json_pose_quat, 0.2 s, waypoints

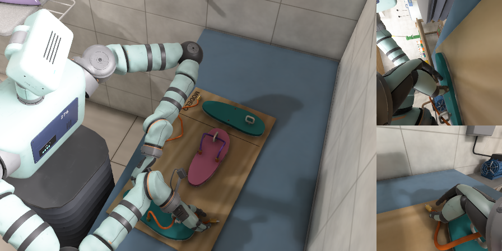R 597 51 834, 42 54 -73, 79 -62 0, 11, tips 13 23 105, 13 56 105, 5 37 62. L 409 36 836, 65 -41 -64, 53 84 0, 9, tips 13 -24 104, 13 -54 105, 5 -36 63. Base. Camera 768 -415 1874, -29 56 -78, 87 49 3
{"right": {"position": [0.597, 0.051, 0.834], "rotation": [0.161, -0.837, -0.405, -0.330], "gripper": 0.011, "thumb": [0.013, 0.023, 0.105], "index": [0.013, 0.056, 0.105], "middle": [0.005, 0.037, 0.062]}, "left": {"position": [0.409, 0.036, 0.836], "rotation": [0.409, 0.252, 0.869, -0.118], "gripper": 0.009, "thumb": [0.013, -0.024, 0.104], "index": [0.013, -0.054, 0.105], "middle": [0.005, -0.036, 0.063]}, "base": [0.000, 0.000, 0.000]}

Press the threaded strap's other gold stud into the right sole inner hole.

{"right": {"position": [0.600, 0.055, 0.823], "rotation": [0.159, -0.838, -0.396, -0.340], "index": [0.014, 0.056, 0.104], "middle": [0.005, 0.036, 0.063]}, "left": {"position": [0.409, 0.036, 0.835], "index": [0.012, -0.055, 0.105], "middle": [0.005, -0.036, 0.062]}}
